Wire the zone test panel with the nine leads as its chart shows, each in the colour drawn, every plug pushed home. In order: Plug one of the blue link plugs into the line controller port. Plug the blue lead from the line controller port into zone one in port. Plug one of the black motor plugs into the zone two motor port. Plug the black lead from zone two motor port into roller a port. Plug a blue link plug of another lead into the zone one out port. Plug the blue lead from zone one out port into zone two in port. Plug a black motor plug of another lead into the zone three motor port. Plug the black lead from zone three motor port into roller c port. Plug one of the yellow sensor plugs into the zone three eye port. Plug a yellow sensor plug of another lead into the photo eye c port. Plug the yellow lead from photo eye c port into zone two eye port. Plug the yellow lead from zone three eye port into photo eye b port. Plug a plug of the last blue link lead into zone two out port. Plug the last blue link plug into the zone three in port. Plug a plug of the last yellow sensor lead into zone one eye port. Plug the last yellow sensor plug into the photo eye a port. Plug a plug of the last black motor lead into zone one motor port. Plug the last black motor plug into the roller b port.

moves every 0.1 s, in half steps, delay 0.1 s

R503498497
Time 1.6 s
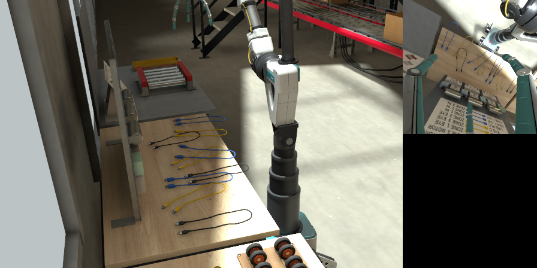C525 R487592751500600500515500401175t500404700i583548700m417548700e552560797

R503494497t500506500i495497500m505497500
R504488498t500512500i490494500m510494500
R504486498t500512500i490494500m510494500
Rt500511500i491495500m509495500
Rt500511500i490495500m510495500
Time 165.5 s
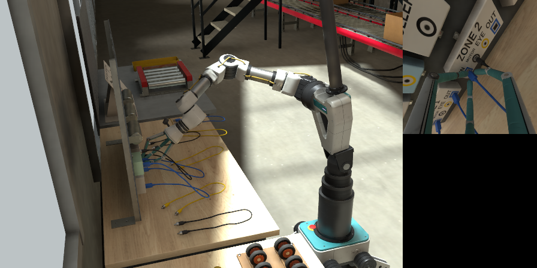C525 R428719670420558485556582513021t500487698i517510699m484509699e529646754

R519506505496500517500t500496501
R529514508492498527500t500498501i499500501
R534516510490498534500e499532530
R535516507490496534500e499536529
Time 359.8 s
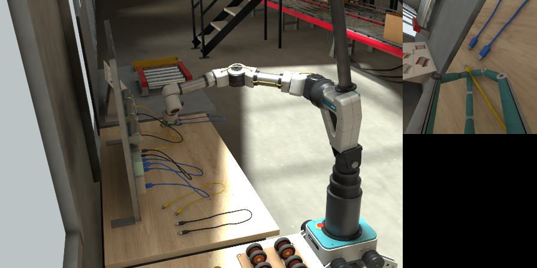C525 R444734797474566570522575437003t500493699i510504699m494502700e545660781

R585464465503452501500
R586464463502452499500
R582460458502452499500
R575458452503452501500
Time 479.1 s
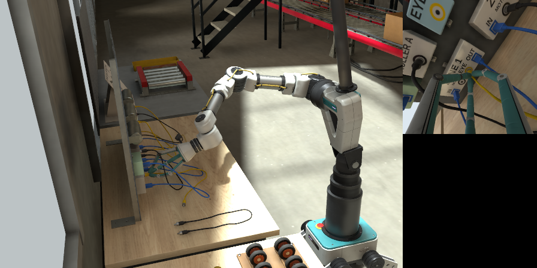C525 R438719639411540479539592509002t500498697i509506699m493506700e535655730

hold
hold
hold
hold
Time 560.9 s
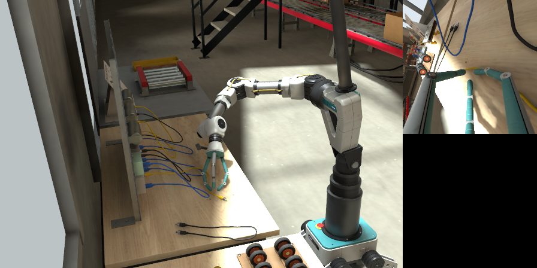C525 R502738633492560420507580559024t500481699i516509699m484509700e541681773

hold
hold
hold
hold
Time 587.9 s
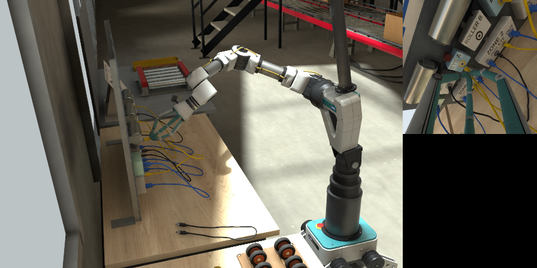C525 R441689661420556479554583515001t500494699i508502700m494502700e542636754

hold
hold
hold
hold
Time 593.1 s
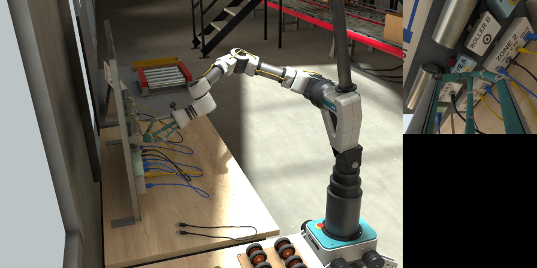C525 R433690659411539477537592511000t500494699i506503699m496503699e541639752

hold
hold
hold
hold
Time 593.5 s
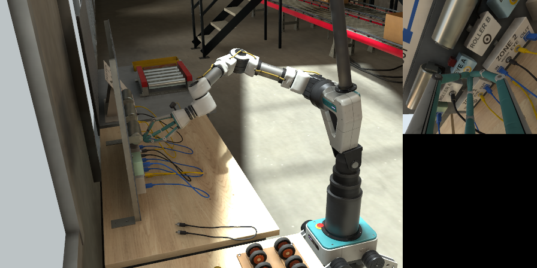C525 R433690659411539477537592511000t500494699i506503699m496503699e541639752

hold
hold
hold
hold
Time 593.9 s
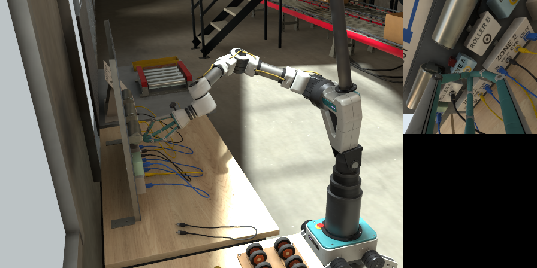C525 R433690659411539477537592511000t500494699i506503699m496503699e541639752

hold
hold
hold
hold
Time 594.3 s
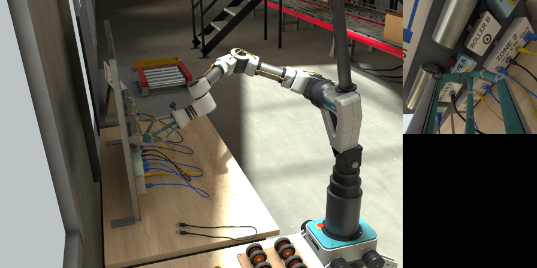C525 R433690659411539477537592511000t500494699i506503699m496503699e541639752

hold
hold
hold
R523498504
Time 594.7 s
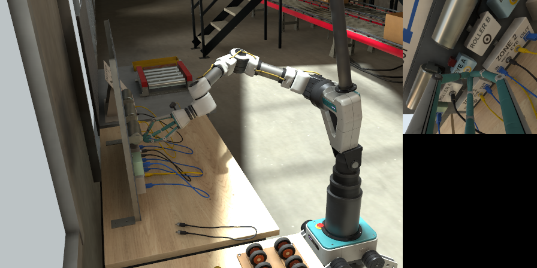C525 R433690659411539477537592511000t500494699i506503699m496503699e541639752

R544498508t500499500i498499499m502498499
R564500513t500494501i504503500m495502500
R570504512499502498500t500491500i507505500m491505500e510492529
R560510510499510492500t500493500i507505500e505490507
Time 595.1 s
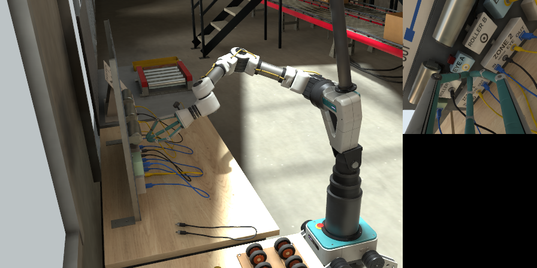C525 R440690661411539477537592511005t500490699i508504699m493504699e542638757

R550516506499518483500t500496500m495503500e503486486
R538516502498528475500
R534518499499532470500
R530524499498534468500
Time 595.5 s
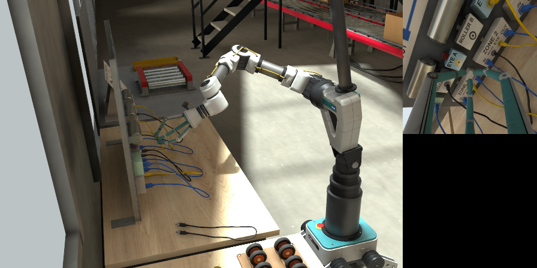C525 R448693663413547486546588505018t500484699i513508699m487508699e542635753

R528528499498534468500
R524528501498534468500
R520528501498534468500
R513536501498532468500
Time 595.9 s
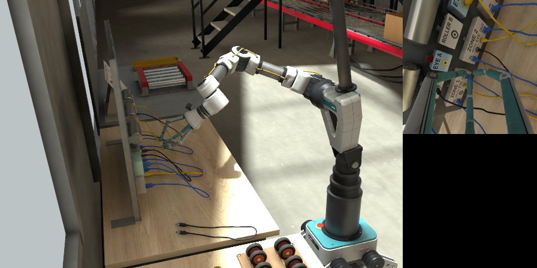C525 R453699664421562501562579494019t500484699i514508699m486508699e541636744

R507546501498532468500
R497556503499532470500
R491562504498530473500
R484558504499528477500
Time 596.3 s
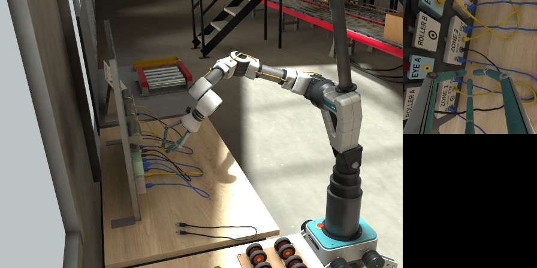C525 R454708666435575514572566480019t500484699i514508699m486508699e538642735

R484550502498522479500
R490532502498516486500
hold
hold
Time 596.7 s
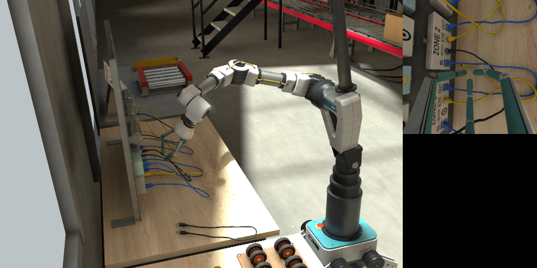C525 R452717667447582521577557471019t500484699i514508699m486508699e537647728

hold
hold
hold
hold
hold
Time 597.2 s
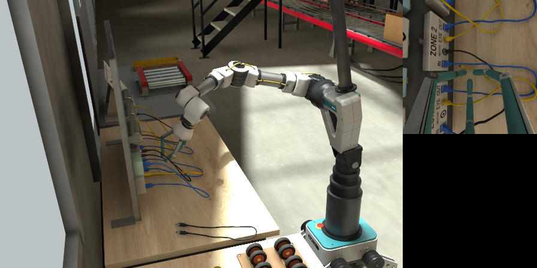C525 R452717667447582521576557470019t500484699i514508699m486508699e537647728

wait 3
R501498497
hold
R501498497
hold
hold
R496514502
R491532504
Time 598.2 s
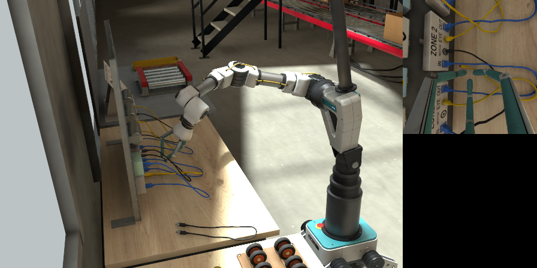C525 R452717667447582521576557470019t500484699i514508699m486508699e536648728

R485550506501498502500
R483558505
R481558506
R481558506
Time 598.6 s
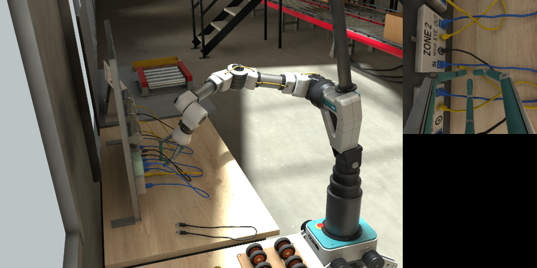C525 R449725668446582521576558471019t500484699i514508699m486508699e535653727

R481556506
R485552506
R487542505
R491536504t500502500i499499500m502499500
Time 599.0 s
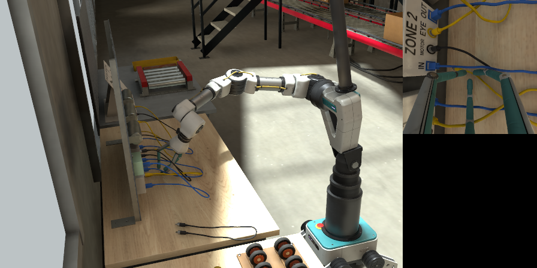C525 R445735669446582521576558471019t500484699i514508699m486508699e534658726

R496524502t500505500i497498500m504498500
R500512500m504498500
R504504498t500505500i497498500m504498500
R506502500t500504500i497499500m504498500
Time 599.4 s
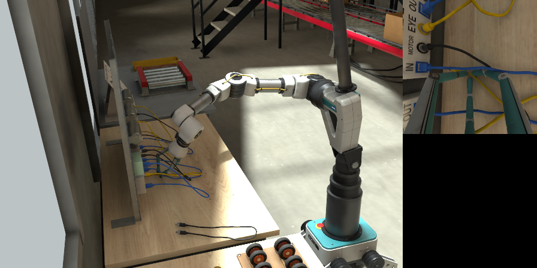C525 R444739669446582521576558471010t500489699i511506699m490505699e534660726

Rt500505500i497499500m504498500
Rt500505500i497499501m504499500
R504500498t500505500i497500501m504499500
R504498498500498500500t500506500i496499501m505498500
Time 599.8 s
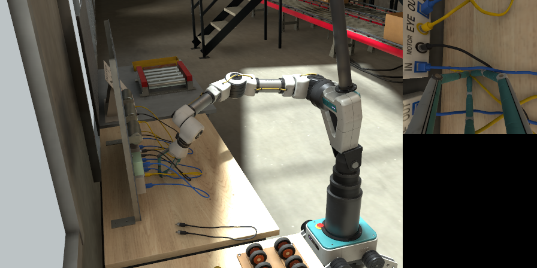C525 R445739669446582521576558471003t500493700i509504699m493503700e534660726

R509490496500492500500t500507499i495498500m506498500
R515478494500482500500t500508498i494498499m506497499
R520466492500476500500i493497499m508496499e502474536
R525454492500472500500t500506499i492496499
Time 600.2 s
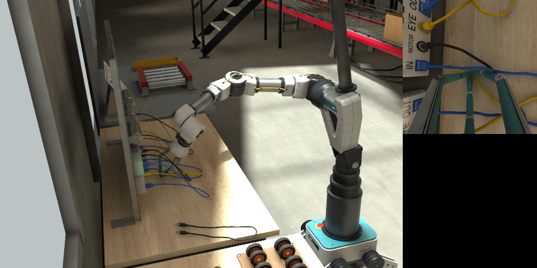C525 R446738668445582517578558475001t500496701i508504701m493504701e534658730

R527444491501472502500
R531436492501472502500t500505498i493497497m508496496
R533426491501472502500t500510496i487493494m514492494
R536422494501472502500t500512495i485492493m517491493
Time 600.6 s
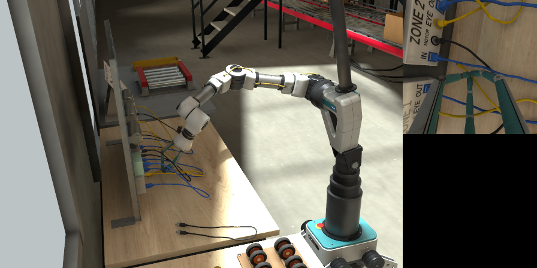C525 R450729667442581509580559488000t500496701i507504702m494504702e535651738

R543424495500472504500
R553428498500472506500
R569434500499472509500
R583440503499474509500
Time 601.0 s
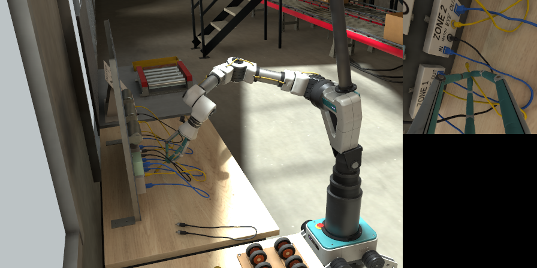C525 R456717666439579499579561501000t500497701i507504701m494504702e538644748

R588450505499476509500
R582460505499478509500e522472560
R557474503
hold
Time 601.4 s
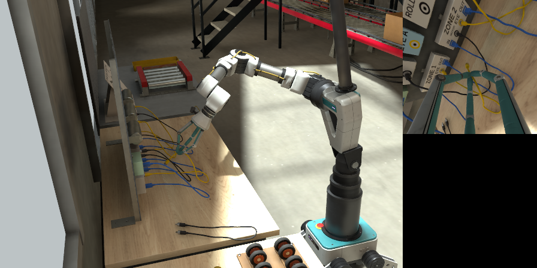C525 R470709666435576490575565511000t500497701i507504701m494504702e542639759

hold
hold
hold
hold
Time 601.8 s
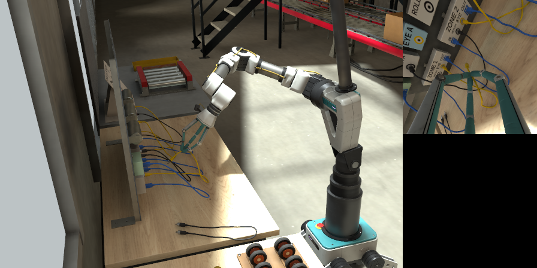C525 R472708666435575489574566513000t500497701i507504701m494504702e542639759

hold
hold
hold
hold
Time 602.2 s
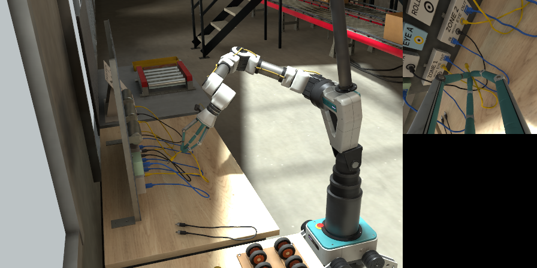C525 R472708666435576489574566513000t500497701i507504701m494504702e542639759

R504498498501498502500
R506498500501496502500
R514498498501490502500
R525498498500480500500
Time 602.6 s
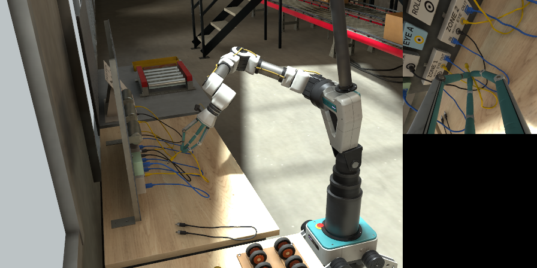C525 R472708666435575488574566514000t500497701i507504701m494504702e542639760

R538498497500466500500
R547500498499458503500
R553500498499454503500
R554500495499452503500
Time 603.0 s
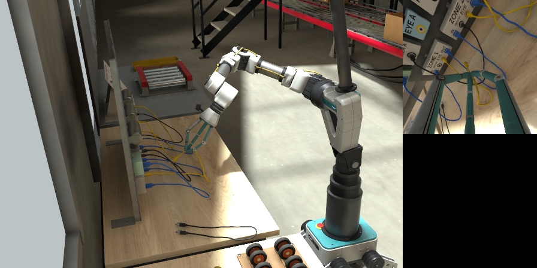C525 R478708665438575476570567527000t500497701i507504701m494504702e545641769

R552502494498450501500
R549504493498450501500e521528561
R546506490498452501500e517530553
R544504486499452503500
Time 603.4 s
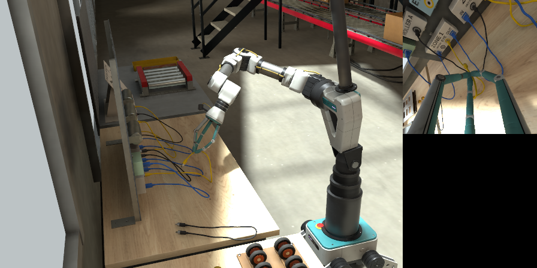C525 R487709663446574459559567545000t500497701i507504701m494504702e548645779

R542506481499452503500
R536508477498450501500
R534510471498450501500
R529512466498452501500
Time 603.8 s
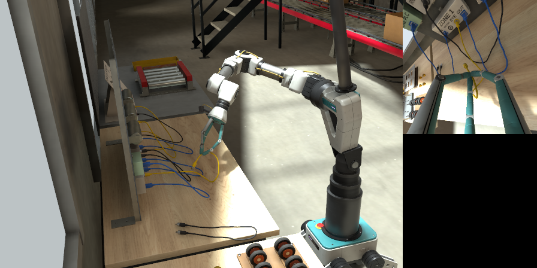C525 R494710659459573446544568559000t500497701i507504701m494504702e549652784

R525514462498452501500
R523516456498452501500
R519516451498450501500
R515520446496450502500
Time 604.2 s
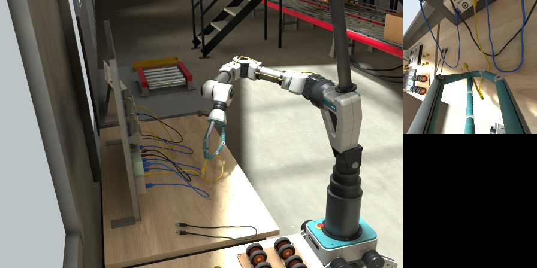C525 R499713653475573436527568568000t500497701i507504701m494504702e546660782

R514520445496450502500
R514520445496452502500
R514520445498452501500
R514520445498452501500e472544436
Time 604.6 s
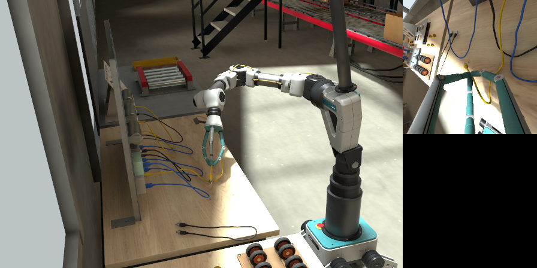C525 R502717643494572431507570572000t500497701i507504701m494504702e541669774

R513522443498452501500
R512520445498452501500
R513524447498452501500
R509528453498456501500
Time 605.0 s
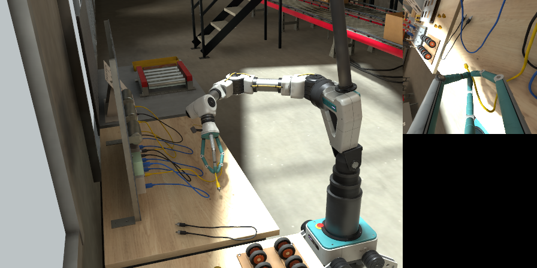C525 R505720634513572431487570570000t500497701i507504701m494504702e536675761

R506534461496462502500
R502540473496472502500
R498546486498482501500
R494550496498490501500
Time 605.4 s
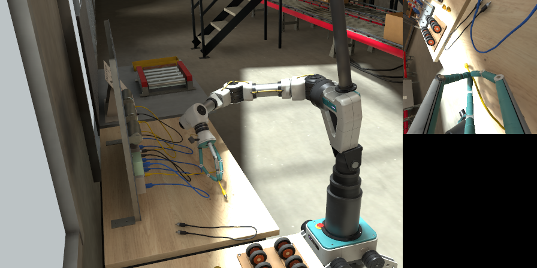C525 R507726629527570434472571565000t500497701i507504701m494504702e534681751

R492554501500494500500
R491554504498496501500
R491552504500496500500
R493542505
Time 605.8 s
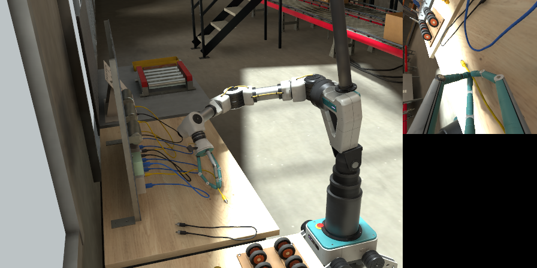C525 R505735629530570435470572563000t500497701i507504701m494504702e535687749

R495524504500498500500
hold
hold
hold
